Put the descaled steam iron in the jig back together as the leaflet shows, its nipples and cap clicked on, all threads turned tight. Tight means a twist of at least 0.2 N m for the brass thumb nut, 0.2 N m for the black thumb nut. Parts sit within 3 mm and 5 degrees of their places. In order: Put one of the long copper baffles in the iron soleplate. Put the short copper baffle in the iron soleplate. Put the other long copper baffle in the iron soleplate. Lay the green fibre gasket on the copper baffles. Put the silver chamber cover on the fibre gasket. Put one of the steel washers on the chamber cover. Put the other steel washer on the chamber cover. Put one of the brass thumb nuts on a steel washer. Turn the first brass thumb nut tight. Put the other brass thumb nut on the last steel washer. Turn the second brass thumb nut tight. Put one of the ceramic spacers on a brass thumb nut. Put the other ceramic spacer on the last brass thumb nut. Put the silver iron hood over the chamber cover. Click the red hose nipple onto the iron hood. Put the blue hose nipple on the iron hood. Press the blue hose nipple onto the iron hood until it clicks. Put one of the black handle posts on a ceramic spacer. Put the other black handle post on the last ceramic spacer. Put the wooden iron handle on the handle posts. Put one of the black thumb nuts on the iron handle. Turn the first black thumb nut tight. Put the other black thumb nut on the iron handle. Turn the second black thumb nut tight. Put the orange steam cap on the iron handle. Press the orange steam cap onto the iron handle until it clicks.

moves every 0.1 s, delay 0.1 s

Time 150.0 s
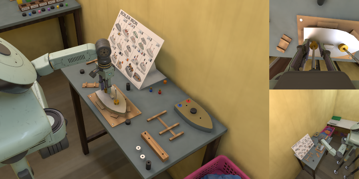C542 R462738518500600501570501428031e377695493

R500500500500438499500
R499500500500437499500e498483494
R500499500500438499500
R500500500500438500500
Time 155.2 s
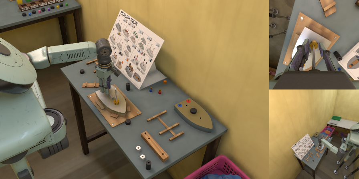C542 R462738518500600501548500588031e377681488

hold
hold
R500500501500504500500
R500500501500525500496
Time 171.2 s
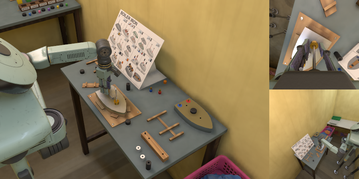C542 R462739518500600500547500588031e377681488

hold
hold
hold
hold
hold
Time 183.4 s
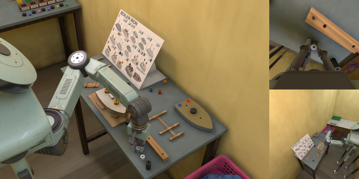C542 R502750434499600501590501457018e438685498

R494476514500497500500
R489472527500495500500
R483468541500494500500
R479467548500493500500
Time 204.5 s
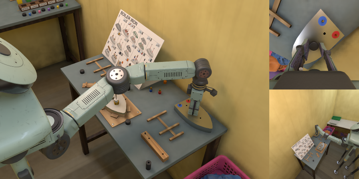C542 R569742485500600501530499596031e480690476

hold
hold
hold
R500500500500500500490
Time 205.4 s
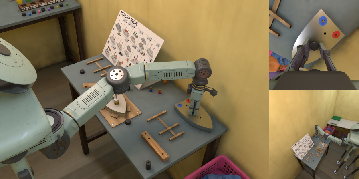C542 R569742485500600501530499595030e480690476

R496484501
R483475503
R467472507
R451468512
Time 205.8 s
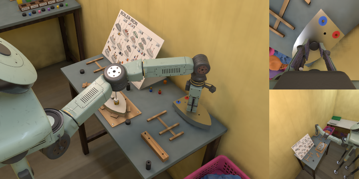C542 R565736485500600501530499595030e477687477

R442466513
R438466514
R435467514
R434469514
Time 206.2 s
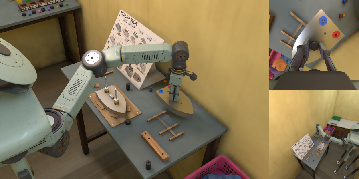C542 R538721492500600501530499595030e449675490

R434471514499500501500e440491513
R434471515e441496510
R432472515
R432473515
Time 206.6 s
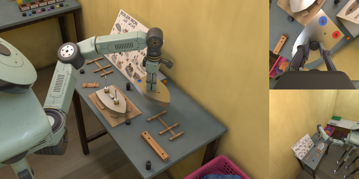C542 R515710497501600501530499595030e430672494

R432476515
R433479515
R432482515
R439489513
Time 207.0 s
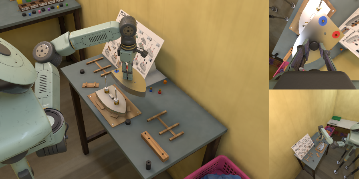C542 R484700504500600501530499595030e400670492

R449497511e460515496
R466506508
R481511505
R492509502
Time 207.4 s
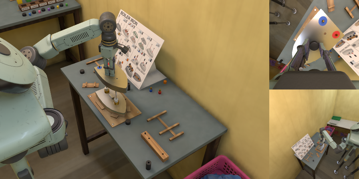C542 R469701507500600501530499595030e389674491

hold
hold
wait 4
R499507500
R499516500501500500500
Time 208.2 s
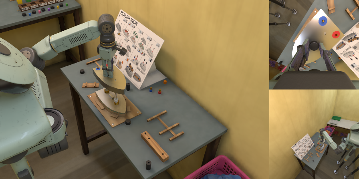C542 R468703508500600500530500595030e387676491

R499522500
R500522499
R500517500
R500511500
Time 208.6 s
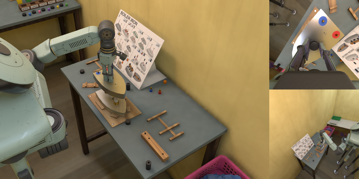C542 R468711508500600501530499595030e384680491

R500506500
hold
hold
hold
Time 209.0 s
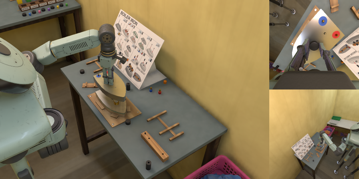C542 R468714508500600501530499595030e384681492

R500502500
R500506500
R500508500e498500499
R500507500e497496497
Re498495497
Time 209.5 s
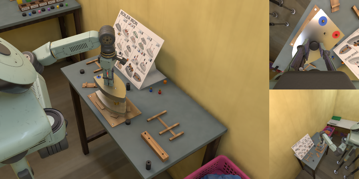C542 R468716508499600501530499595030e383681492

hold
hold
R499510500
R499521500
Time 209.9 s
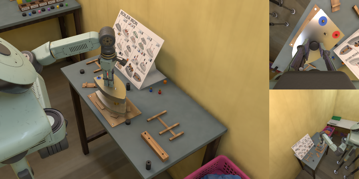C542 R468717508500600501530499595030e383681491

R500530500
R500531500
R500526500
R500516500
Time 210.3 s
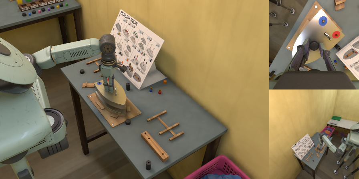C542 R468728508499600501530499595030e381686492

R500507500
R500502500
hold
hold
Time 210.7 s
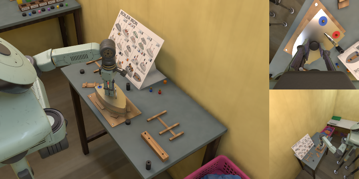C542 R468732508500600501530499595030e380688493

R500500500500500500510
R500500500500500500506
hold
hold
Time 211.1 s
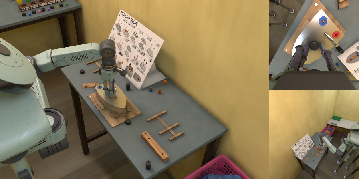C542 R468733508500600501530499595037e380688493

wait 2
R500489500
R500477500
R500464499
R500458500
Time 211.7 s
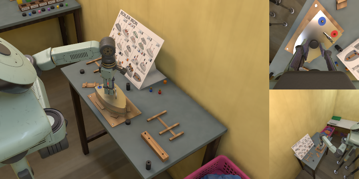C542 R468728508500600501530499595037e381686492

R502462500500499500500
R505471501500498500500
R517484505500494500500
R531494510500490500500
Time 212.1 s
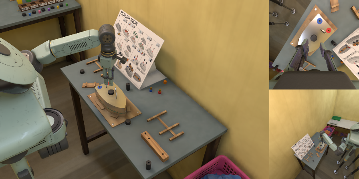C542 R469713508500600501529499596037e384679491

R547504514500488500500
R557509517500487500500
R561514518500487500500
R561517518500487500500
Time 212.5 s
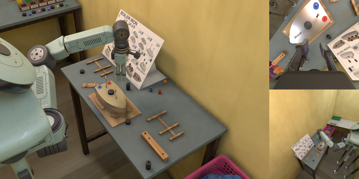C542 R489714514499600500511500599037e407676496

R561521518501487499500
R560524518501487499500
R557527518501487499500
R553530516501488499500
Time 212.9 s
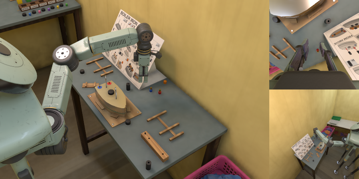C542 R514722521499600500492500600037e432680497

R543532513501489499500
R532532510501491499500
R519527507501493499500
R509520504501496499500
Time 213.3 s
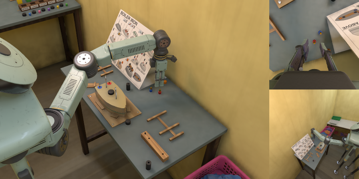C542 R530734525499600500478500598037e447687495

R502511501
R500504500
hold
hold
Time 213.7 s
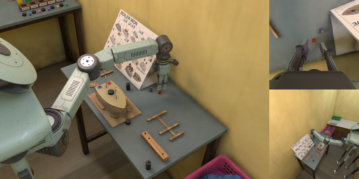C542 R531738526500600500475500597037e447688496

hold
R500508500500500500496
R500516501
R500522501
R500522500
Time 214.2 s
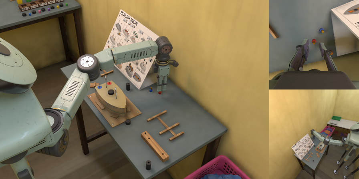C542 R531742526500600500475500597033e446690497

R500519499
R500513500
R500506500
R500502500
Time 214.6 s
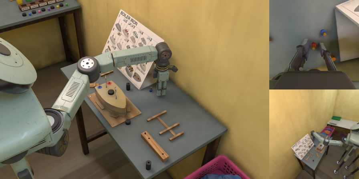C542 R531749526500600500476500597033e446693497

hold
hold
R500500500500500500477
hold
hold
